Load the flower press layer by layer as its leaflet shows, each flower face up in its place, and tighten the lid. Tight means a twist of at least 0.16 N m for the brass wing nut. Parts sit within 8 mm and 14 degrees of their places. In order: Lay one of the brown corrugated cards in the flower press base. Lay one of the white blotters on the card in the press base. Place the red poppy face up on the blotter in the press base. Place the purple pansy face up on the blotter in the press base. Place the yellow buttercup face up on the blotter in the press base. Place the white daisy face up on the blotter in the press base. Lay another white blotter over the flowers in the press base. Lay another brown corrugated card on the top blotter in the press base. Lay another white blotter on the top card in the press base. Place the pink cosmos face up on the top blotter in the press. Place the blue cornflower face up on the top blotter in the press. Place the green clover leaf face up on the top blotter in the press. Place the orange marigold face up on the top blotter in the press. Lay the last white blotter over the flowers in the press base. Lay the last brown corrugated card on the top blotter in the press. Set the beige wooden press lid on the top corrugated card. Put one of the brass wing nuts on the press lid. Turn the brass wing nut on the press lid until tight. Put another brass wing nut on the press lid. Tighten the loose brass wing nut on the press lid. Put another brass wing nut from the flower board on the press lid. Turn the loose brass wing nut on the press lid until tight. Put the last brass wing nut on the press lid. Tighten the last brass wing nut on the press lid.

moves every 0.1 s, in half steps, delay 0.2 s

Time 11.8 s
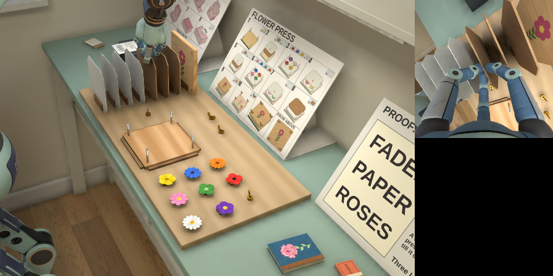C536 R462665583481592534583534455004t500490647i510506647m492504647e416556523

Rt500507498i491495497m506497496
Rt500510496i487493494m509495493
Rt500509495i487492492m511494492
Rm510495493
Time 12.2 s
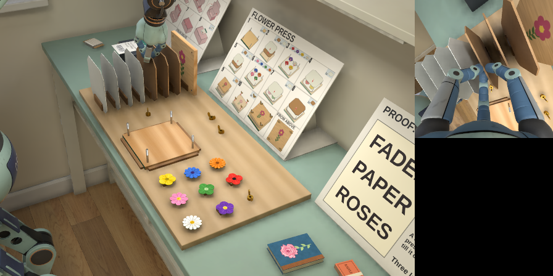C536 R462665583481592534583534455001t500492647i509506647m493503646e416556523

hold
hold
R500488500
R501476498
R505458491
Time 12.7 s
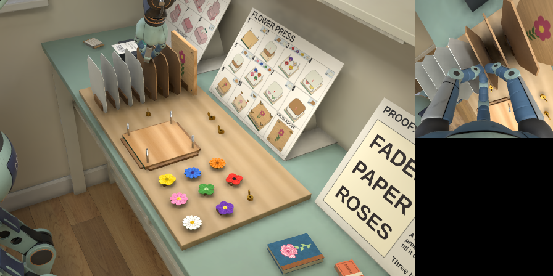C536 R462665583481592534583534455001t500492646i509505647m494503646e415556523

R510446481
R526442455
R539448430
R552462412
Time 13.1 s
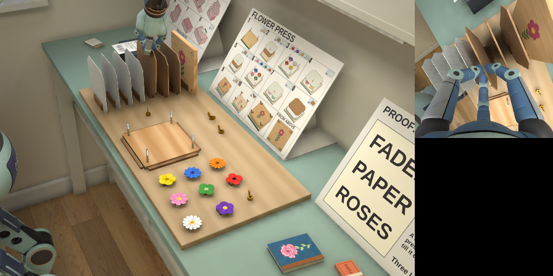C536 R464655580481592534583534455000t500492646i509505647m494503646e413552519

R556476403
R555486400503498499500m510496495
R551492405508494493500
R534494419519488485500
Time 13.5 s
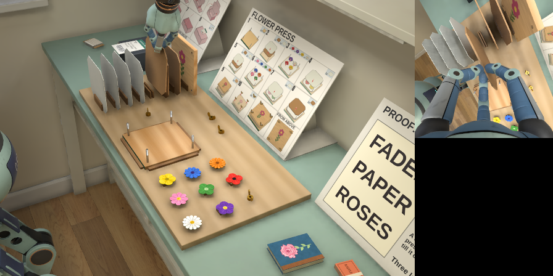C536 R475648560481592535583534455000t500492646i509505647m494503646e415551510

R519494431529482475500
R505498435534478466500
R495508434537478461500
R488520433537480461500
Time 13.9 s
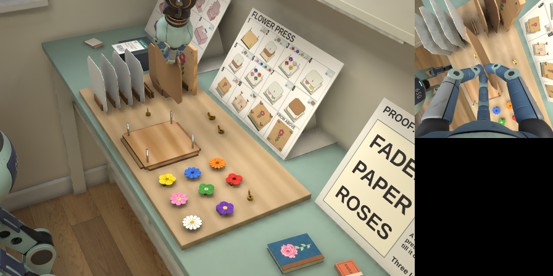C536 R482646543489587549591528470001t500492646i509505647m494503646e414548500

R483530430535484460500
R480542428533488459500
R475548428535494460500
R468556433538500459500
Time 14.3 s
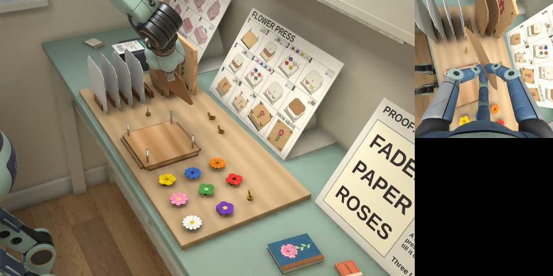C536 R479651529505571570599505487001t500492646i509505647m494503646e414547490

R464562436540508458500
R462566444538518459500
R463568451534526457500
R462564461525532457500
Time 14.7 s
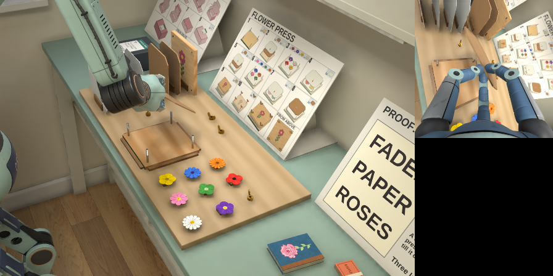C536 R472663515525543586596480482001t500492646i509505647m494503646e426559475

R461560470518536462500
R469546481509530471500
R482528491503520481500
R491512495
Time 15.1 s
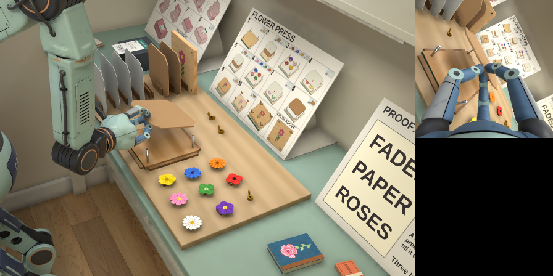C536 R465675507555516582579459455001t500492646i509505647m494503646e438581461

Ri488491493m510497495
R500500500498500499500
hold
hold
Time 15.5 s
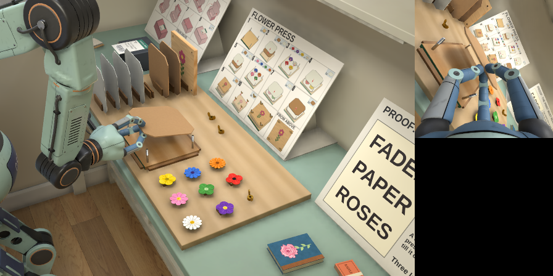C536 R463677506561512578574455450001t500492646i509505647m494503646e439584459

hold
hold
R499508502
R498516504502500501500
R498530504
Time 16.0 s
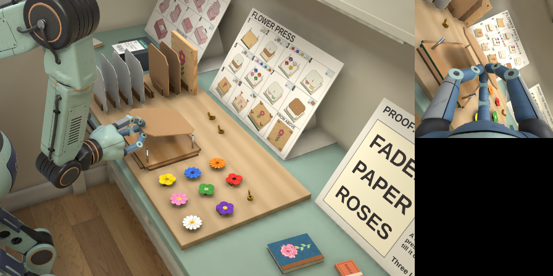C536 R463678506561512578573454450001t500492646i509505647m494503646e439585459

R496540503502500501500
R496542503501498503500
R495540504498498504500i488493493m510495494
R498532504493500505500
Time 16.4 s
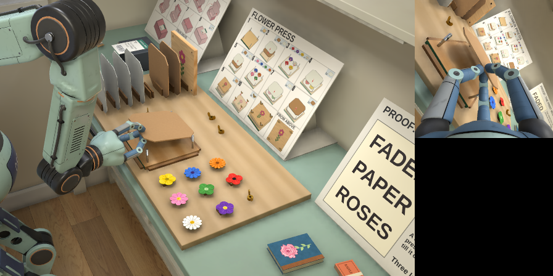C536 R463684507561511579574456449001t500492646i509505647m494503646e443594458

R497524501486500509500
R497514501481500510500
R496508500476498512500
R496504500476498512500
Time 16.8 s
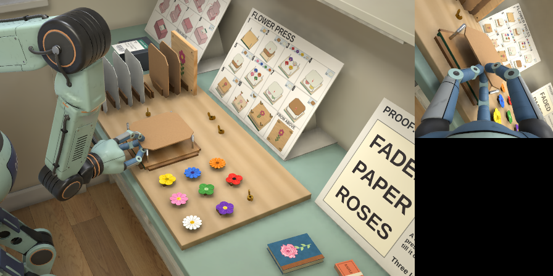C536 R462691507560519578576456453001t500492646i509505647m494502646e443593459

R496502500478498511500
R497502501482498508500
R500502500488500505500t500506497i491494495m508497496
Rt500502499i497498498m503499498
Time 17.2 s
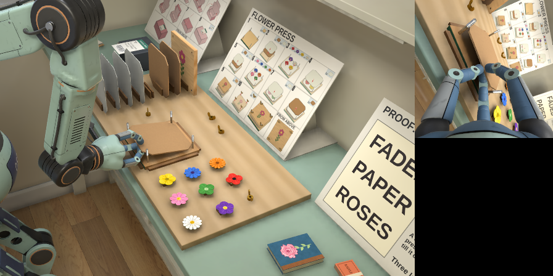C536 R461692507557537574580455461001t500492646i509505647m494502646e440583464

R500500500t500499500i501500500m499501500
Rt500497500i503502500m498502500
Rt500495500i504502500m496503500
Ri504502500m494505500
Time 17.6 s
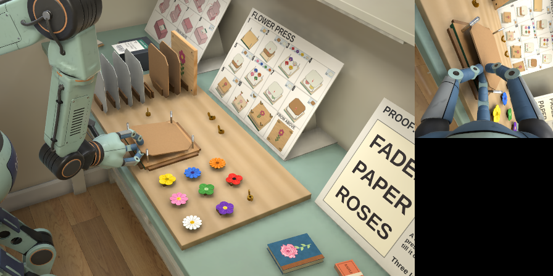C536 R461693507556540572581454463004t500491647i510506647m492503646e440582464

Rt500496500i503501500m495504500
Ri501500500m497503500
Ri499500499
hold
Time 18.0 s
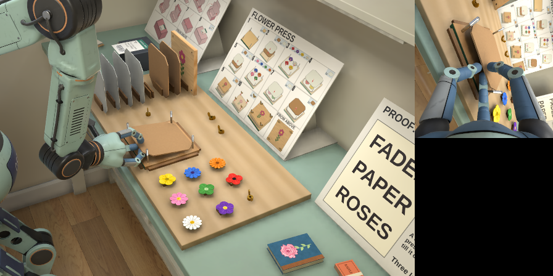C536 R461693507556540572581454463014t500486647i514508647m487507646e440582464

hold
R495500497
R489500494
R484496492
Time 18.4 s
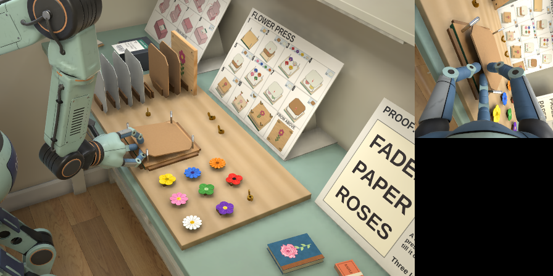C536 R461693507556540572581454463014t500485646i513508646m486508646e440582464

R481490490502500496500
R484470492505500491500
R492448498509498491500
R499432515514492499500
